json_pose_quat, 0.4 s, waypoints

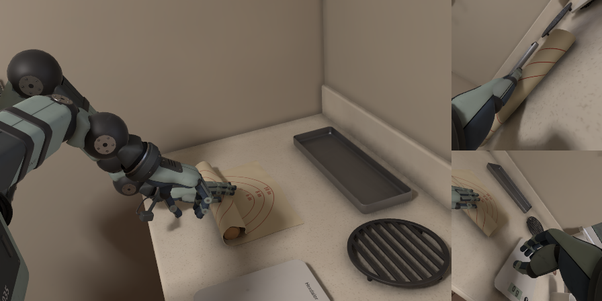R 461 -31 171, 0 0 -100, 100 1 0, 20, tips 13 23 104, 18 55 105, 3 55 105, -10 56 102. L 510 181 -6, 34 -1 -94, -94 -1 -34, 24, tips 47 -88 61, 22 -119 82, 4 -129 86, -15 -121 82. Base. Camera 437 -642 609, 15 86 -48, 96 -24 -13
{"right": {"position": [0.461, -0.031, 0.171], "rotation": [0.000, -0.704, -0.710, 0.001], "gripper": 0.020, "thumb": [0.013, 0.023, 0.104], "index": [0.018, 0.055, 0.105], "middle": [0.003, 0.055, 0.105], "ring": [-0.010, 0.056, 0.102]}, "left": {"position": [0.510, 0.181, -0.006], "rotation": [0.118, -0.699, 0.694, -0.127], "gripper": 0.024, "thumb": [0.047, -0.088, 0.061], "index": [0.022, -0.119, 0.082], "middle": [0.004, -0.129, 0.086], "ring": [-0.015, -0.121, 0.082]}, "base": [0.000, 0.000, 0.000]}

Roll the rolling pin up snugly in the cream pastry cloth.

{"right": {"position": [0.462, -0.030, 0.171], "rotation": [0.000, -0.707, -0.707, 0.001], "index": [0.018, 0.056, 0.105], "middle": [0.003, 0.056, 0.105]}, "left": {"position": [0.588, 0.182, -0.013], "rotation": [0.165, -0.690, 0.683, -0.172], "gripper": 0.025, "thumb": [0.045, -0.088, 0.062], "index": [0.022, -0.120, 0.082], "ring": [-0.015, -0.123, 0.081]}, "base": [-0.001, 0.000, 0.001]}
